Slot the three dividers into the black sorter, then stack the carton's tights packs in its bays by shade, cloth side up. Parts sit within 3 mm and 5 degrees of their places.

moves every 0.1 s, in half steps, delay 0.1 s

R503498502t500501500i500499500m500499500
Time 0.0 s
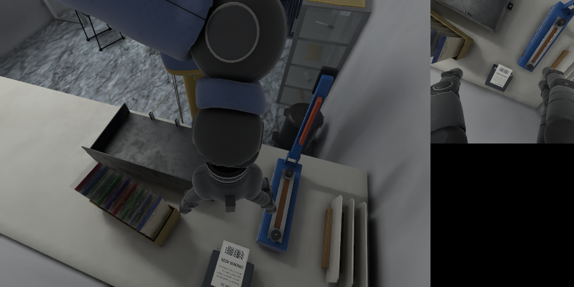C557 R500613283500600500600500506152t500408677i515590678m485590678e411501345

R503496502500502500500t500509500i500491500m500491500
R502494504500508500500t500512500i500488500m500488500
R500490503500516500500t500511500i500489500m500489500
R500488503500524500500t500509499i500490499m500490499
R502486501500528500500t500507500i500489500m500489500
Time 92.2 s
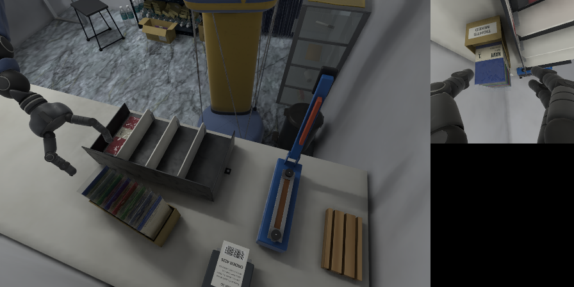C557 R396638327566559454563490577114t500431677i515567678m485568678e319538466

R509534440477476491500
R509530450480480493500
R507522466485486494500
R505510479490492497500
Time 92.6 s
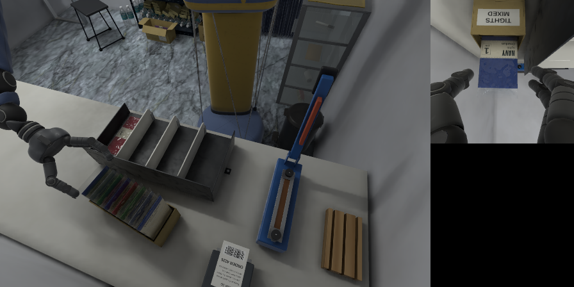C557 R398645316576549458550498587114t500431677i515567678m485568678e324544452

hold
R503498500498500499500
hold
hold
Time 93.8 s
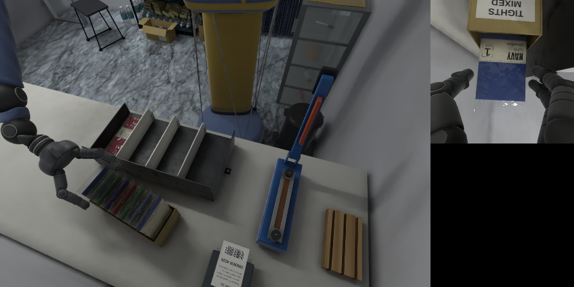C557 R405650311577548458548500588114t500431677i515567678m485568678e327548446

hold
R503498502499500502500
Rt500508500i500496500m500496500
R502496501t500516500i500489500m500488500
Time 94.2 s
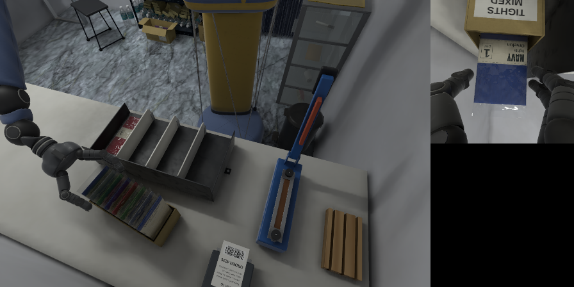C557 R406650310577548457548500587114t500431677i515567678m485568678e328548445

Rt500514500i500488500m500488500
Rt500508500i500488500m500488500
Rt500493500i500499500m500501500
Rt500497500i500496500m500501500
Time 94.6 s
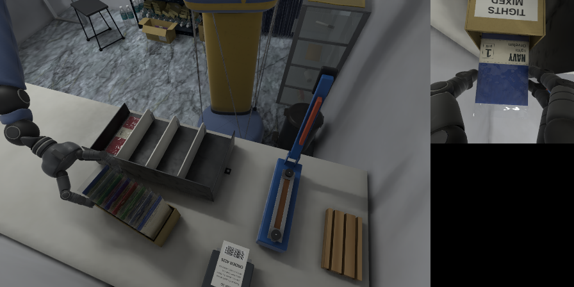C557 R406650310577548457548500588093t500442677i515560678m485555678e328548445

Rt500503500i500494500m500498500
Rt500511500i500489500m500491500
Rt500511500m500491500
Rt500510500i500488500m500493500
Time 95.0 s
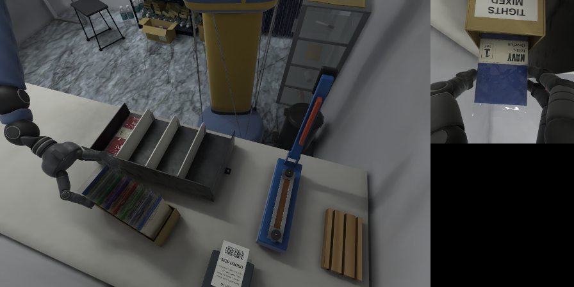C557 R406650310577548457548500587092t500440677i515558678m485552678e328548445

R503496502t500511500i500487500m500495500
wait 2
R502486501
R502472501
R502446501e494476508
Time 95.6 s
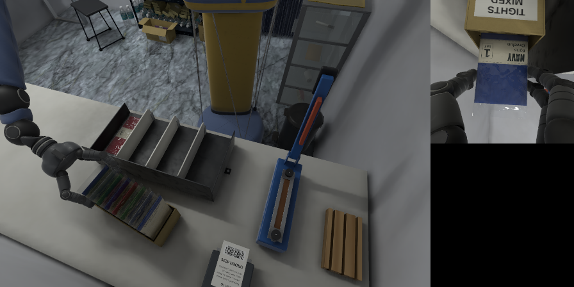C557 R406649310577548457548500587091t500440677i515558678m485551678e327547446

R503424502e491468513
R502406504502500501500e488462516
R503398507504502501500e486462519
R501398508508506503500e487456525
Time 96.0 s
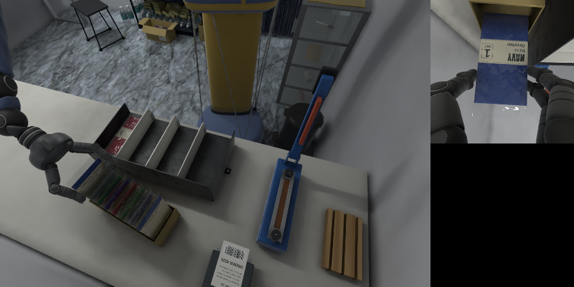C557 R406634310576549457549500587091t500441677i515558678m485551678e324539450

R501408513514508505500e488456521
R500416517520510507500
R499426522526514509500
R504436525529516511500
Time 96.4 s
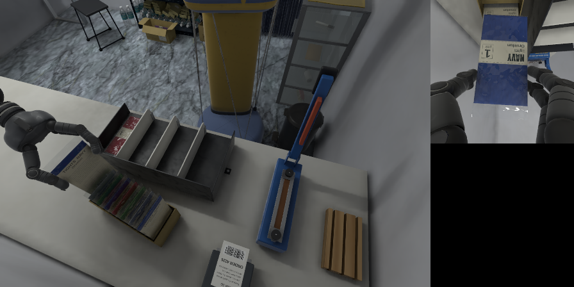C557 R405616313571556457555492583091t500441677i515558678m485550678e322530456

R506442526531518512500
R511452525533520512500
R515462523533520512500
R525478523532518513500e515462469
